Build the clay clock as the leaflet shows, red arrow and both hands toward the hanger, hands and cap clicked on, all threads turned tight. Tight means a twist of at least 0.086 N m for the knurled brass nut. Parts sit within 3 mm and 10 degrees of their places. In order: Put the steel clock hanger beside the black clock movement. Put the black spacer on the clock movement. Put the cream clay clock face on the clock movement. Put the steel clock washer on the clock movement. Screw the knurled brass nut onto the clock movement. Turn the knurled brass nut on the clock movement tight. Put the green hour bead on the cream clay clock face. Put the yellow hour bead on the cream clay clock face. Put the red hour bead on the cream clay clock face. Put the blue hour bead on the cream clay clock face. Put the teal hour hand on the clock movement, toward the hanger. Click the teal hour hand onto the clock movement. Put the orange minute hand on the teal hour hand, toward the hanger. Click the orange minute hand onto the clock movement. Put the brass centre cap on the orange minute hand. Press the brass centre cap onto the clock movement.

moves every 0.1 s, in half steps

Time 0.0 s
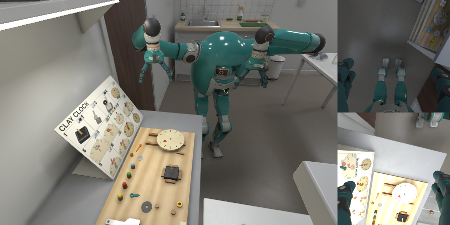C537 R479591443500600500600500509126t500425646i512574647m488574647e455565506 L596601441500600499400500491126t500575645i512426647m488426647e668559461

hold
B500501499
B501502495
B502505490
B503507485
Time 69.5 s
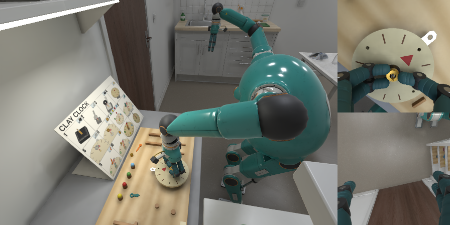C537 R576591572500600500463500407126t500425646i512574647m488574647e643565565 L497645352500600500454500589011t500515629i512487631m488486630e550549315

L501500497502612499500
L499500498500610500500
L499500498500612500500
L498500497500612500500
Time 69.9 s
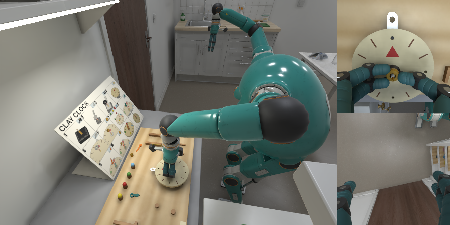C537 R576591572500600500463500407126t500425646i512574647m488574647e643565565 L497645352500600500524500597011t500515629i512487631m488486630e551550314

L498500497500612500500
L498500497500612500500
L496500498500612500500
L497500499502612499500
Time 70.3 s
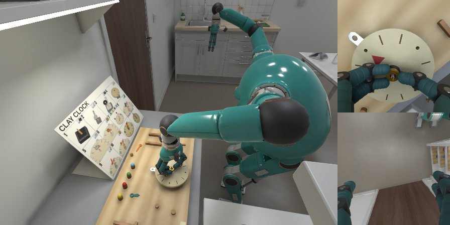C537 R576591572500600500463500407126t500425646i512574647m488574647e643565565 L497645352500600500592500538011t500515629i512487631m488486630e551551314

L497500499502612499500
L497500499500612500500
L499500498500604500500
L500500500500566500500
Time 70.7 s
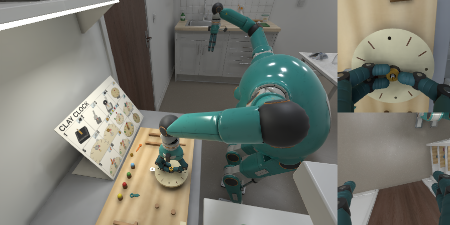C537 R576591572500600500463500407126t500425646i512574647m488574647e643565565 L497645352500600500592500460011t500515629i512487631m488486630e551552313

L500500500
L500500500502504499500
Lt500493497m500508495
L500500500500500500500
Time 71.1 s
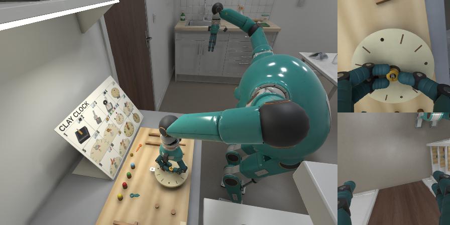C537 R576591572500600500463500407126t500425646i512574647m488574647e643565565 L497645352500600500587500450011t500515629i512487631m488486630e551552313

hold
Lt500494498i500506497m500506497
Lt500498499i500502499m500502499
Lt500501500i500499500m500499500
Lt500502500i500498500m500498500
Lt500502500i500497500m500497500
Li500498500m500498500
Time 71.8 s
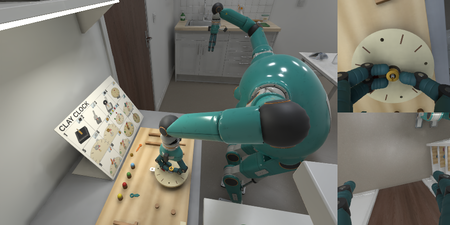C537 R576591572500600500463500407126t500425646i512574647m488574647e643565565 L497645352500600500587500450015t500517629i512485631m488484630e551552313

L500500500500492500500t500501500m500499500
L500500500500454500500e501506497
L500500500500412500500
L500500500500392500500
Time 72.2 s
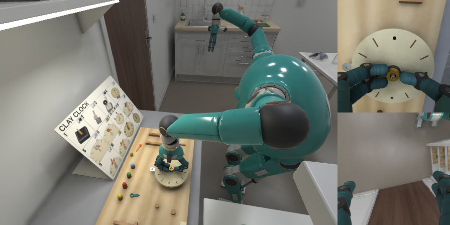C537 R576591572500600500463500407126t500425646i512574647m488574647e643565565 L497645352500600500600500491016t500517629i512484631m488484630e551552313

L500500500498388501500
L500500500498388501500
L500500500500388500500
L500500500500388500500
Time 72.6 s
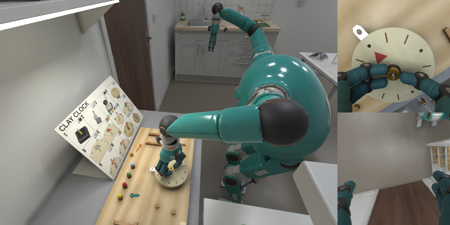C537 R576591572500600500463500407126t500425646i512574647m488574647e643565565 L497645352500600500574500567016t500517629i512484631m488484630e551551314

L500500500498390501500
L500500500498388501500
L498500501501388502500e500500500
L500500500500386500500
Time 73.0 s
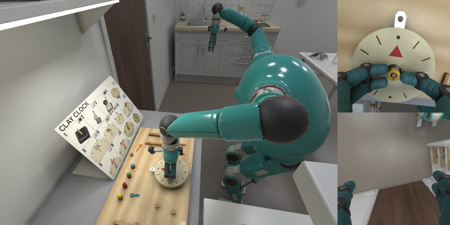C537 R576591572500600500463500407126t500425646i512574647m488574647e643565565 L497645352500600500501500600017t500518629i512484631m488484630e551550314

L500500500500388500500
L500500500498388501500
L500500500498388501500
L500500500500388500500
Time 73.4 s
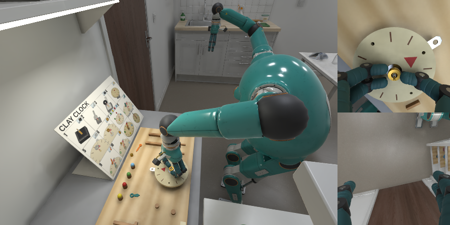C537 R576591572500600500463500407126t500425646i512574647m488574647e643565565 L497645352500600500427500568017t500518630i512484631m488484630e550549315

L499500498500388500500
L499500498500388500500
L500500500498388501500e499496503
L502500499498388501500t500499500
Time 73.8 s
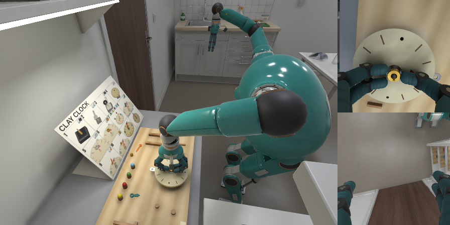C537 R576591572500600500463500407126t500425646i512574647m488574647e643565565 L497645352500600500400500502017t500518630i512484631m488484630e550548316

L501502502500388500500
L500500500500388500500
L500500500500388500500
L500500500500388500500
